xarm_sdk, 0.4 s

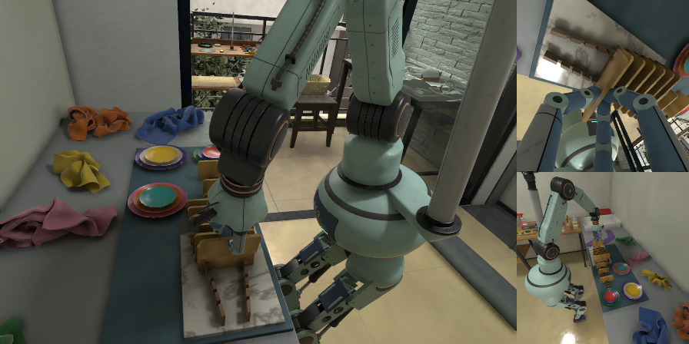R 355 227 154, -1 -28 -96, 0 -96 28, 2, tips 0 -12 146, 6 5 145, -5 4 146. Base. Camera 439 627 548, -24 -81 -53, -97 23 9
arm.set_servo_cartesian([354.7, 227.3, 154.3, 163.6, 0.3, -0.3])
arm.set_gripper_position(9)
arm.move_thumb(0.0, -12.0, 146.2)
arm.move_index(6.2, 4.6, 144.6)
arm.move_middle(-4.9, 4.5, 145.6)
base.move(0.0, 0.0, 0.0)

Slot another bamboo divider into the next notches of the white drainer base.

arm.set_servo_cartesian([354.1, 224.2, 121.8, 164.0, 0.2, -0.3])
arm.set_gripper_position(22)
arm.move_thumb(0.0, 5.0, 137.2)
arm.move_index(-9.5, -5.8, 133.3)
arm.move_middle(10.6, -7.5, 134.1)
base.move(-0.2, -0.2, 0.0)
